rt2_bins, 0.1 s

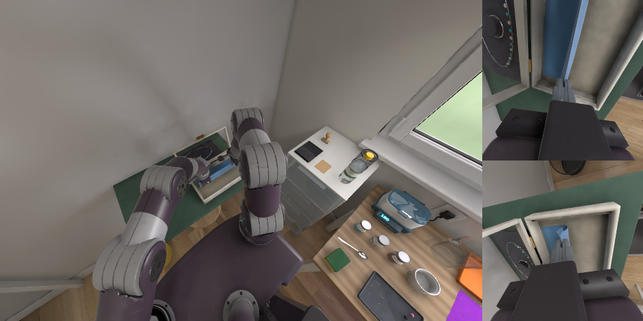R 428 -387 73, 29 -2 -96, -95 8 -29, 2. L 447 -184 74, 29 -2 -96, -95 9 -29, 2. Base. Camera -3 -53 843, 43 -40 -81, -68 -74 0

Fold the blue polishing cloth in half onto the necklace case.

0 121 128 120 128 128 128 247 121 129 121 128 128 128 247 128 128 128
